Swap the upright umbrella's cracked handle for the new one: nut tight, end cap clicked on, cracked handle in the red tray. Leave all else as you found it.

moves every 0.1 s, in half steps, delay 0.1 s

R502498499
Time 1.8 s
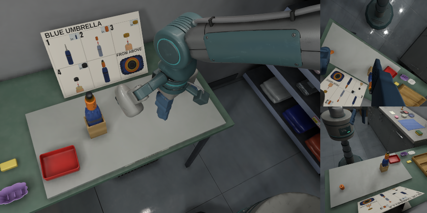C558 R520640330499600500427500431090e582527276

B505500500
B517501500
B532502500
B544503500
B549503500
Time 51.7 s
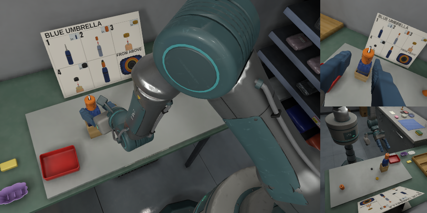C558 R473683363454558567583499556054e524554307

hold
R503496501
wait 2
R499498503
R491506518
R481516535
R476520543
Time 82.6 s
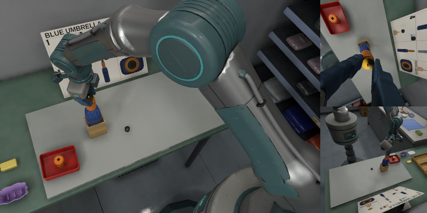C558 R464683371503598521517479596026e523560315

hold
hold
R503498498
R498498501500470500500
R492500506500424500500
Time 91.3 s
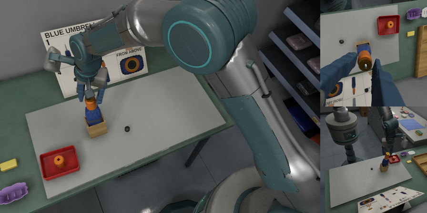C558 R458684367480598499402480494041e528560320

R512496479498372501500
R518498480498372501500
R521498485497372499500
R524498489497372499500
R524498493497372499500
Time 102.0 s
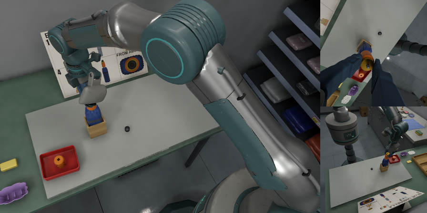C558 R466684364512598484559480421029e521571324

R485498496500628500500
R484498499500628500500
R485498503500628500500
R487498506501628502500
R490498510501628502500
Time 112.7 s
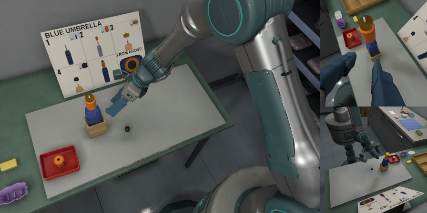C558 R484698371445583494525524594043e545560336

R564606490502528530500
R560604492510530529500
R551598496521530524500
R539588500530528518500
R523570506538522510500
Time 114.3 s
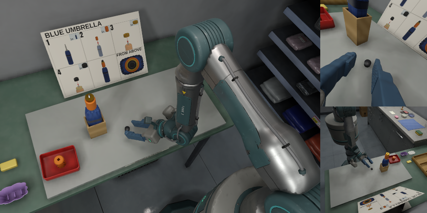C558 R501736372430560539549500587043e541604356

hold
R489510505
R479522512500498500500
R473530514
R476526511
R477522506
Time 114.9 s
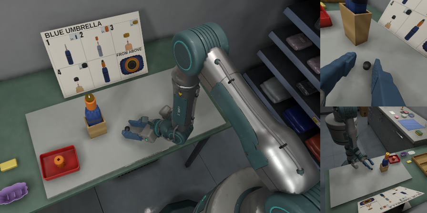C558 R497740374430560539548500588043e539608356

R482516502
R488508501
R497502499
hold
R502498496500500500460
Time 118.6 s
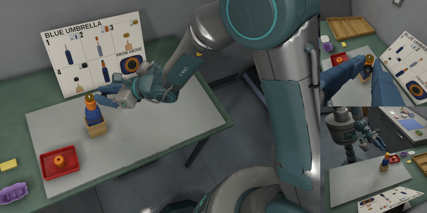C558 R473673368425560528535500594020e546547322

hold
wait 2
R485498506
R466498511500498500500
R454500515
R453500513
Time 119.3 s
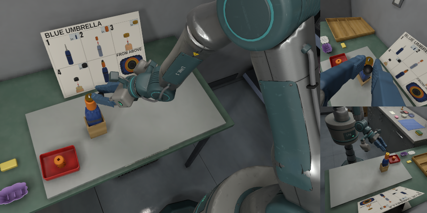C558 R470673369424559528534500594020e544548322

R461500510
R473502507
R488508504500500500500
R496512501
R502514499
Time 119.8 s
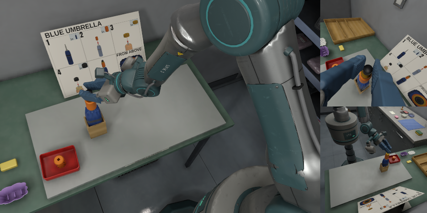C558 R461674372424560527534500594020e540551323

R502512499
R502508499
hold
hold
hold
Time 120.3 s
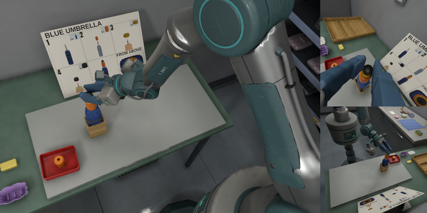C558 R460677372424560527534500594020e538554324

R503502498
R502506499
R502510499
R502514499
R502514499
hold
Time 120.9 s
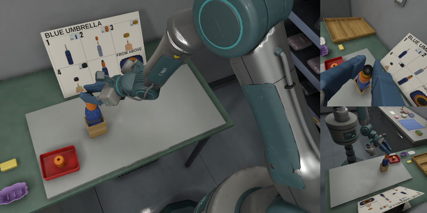C558 R460678372424559527534500594020e538554325

R503508498
R503502498
R502494499
R502488499
R503486498
hold
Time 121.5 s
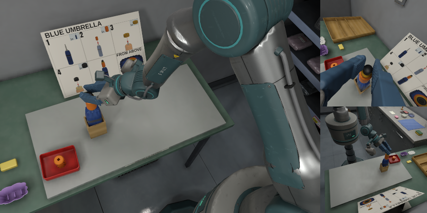C558 R460678372425560527534500594020e538554324

hold
hold
hold
R502502499
R501506497
R501506497
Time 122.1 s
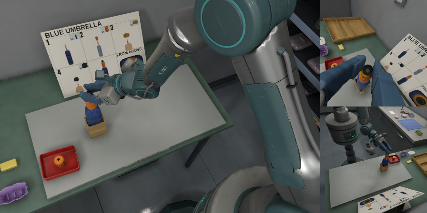C558 R461677372424560527534500594020e539553324

R502502499500500500522
R503500498
hold
hold
hold
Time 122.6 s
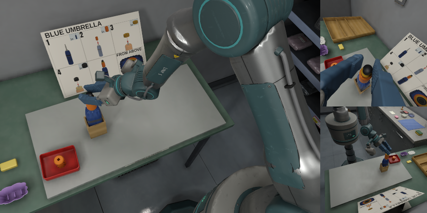C558 R461678372424560527534500594037e538554324

hold
R503496498500500500518
R515484497
R531470496
R551458486
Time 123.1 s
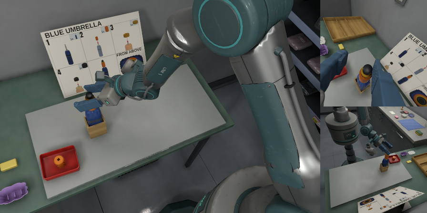C558 R461677372425560527534500594061e539553324

R567454478
R577452471
R579452470
R568460475
R552470481
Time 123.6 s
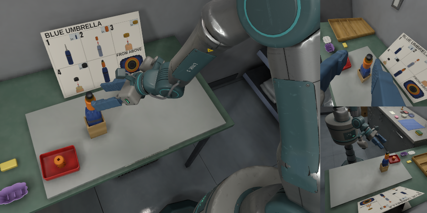C558 R478667367425560527534500594061e551542318

R526484489
hold
hold
R501498497
hold
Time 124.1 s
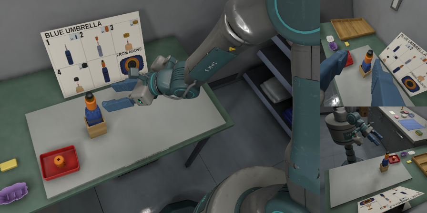C558 R484663365425560527534500594061e556538316

hold
R503496498
hold
hold
hold
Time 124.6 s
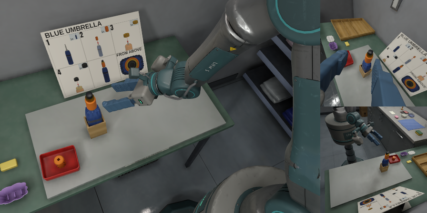C558 R485663364425560527534500594061e556538315

hold
hold
hold
hold
hold
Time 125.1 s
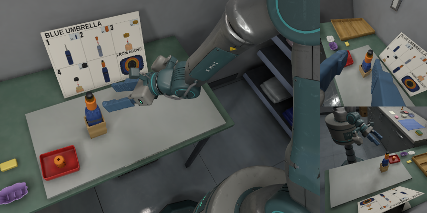C558 R485663364425560527534500594061e557538315

done
